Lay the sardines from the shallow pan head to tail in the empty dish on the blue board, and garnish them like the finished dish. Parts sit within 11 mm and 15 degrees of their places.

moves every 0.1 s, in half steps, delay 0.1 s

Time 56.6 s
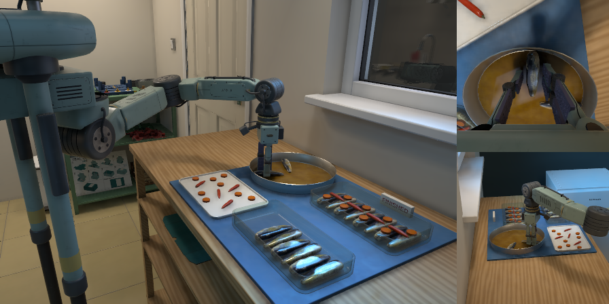C519 R529602503500600500494500600036e450548544

R500500500501500498486
Re498492499
R500500500500500500500
hold
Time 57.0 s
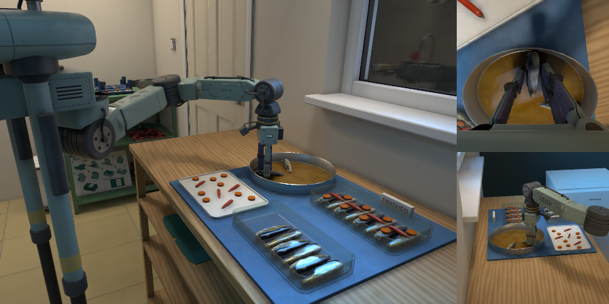C519 R529602503500600500494500600028e449548544

hold
R500500500
R500498500
R500486500
R499470498
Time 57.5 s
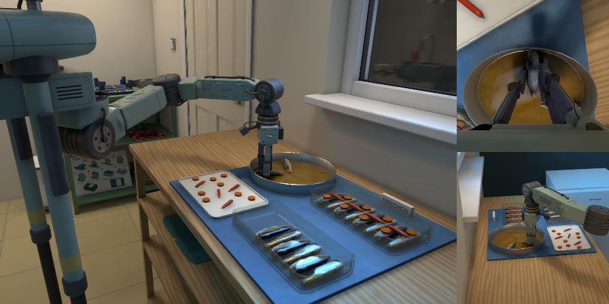C519 R529602503500600500494500600023e449547544

R498446485502496501500
R495430467504494501500
R492440433506488500500e522452473
R485466404508484500500e533452464
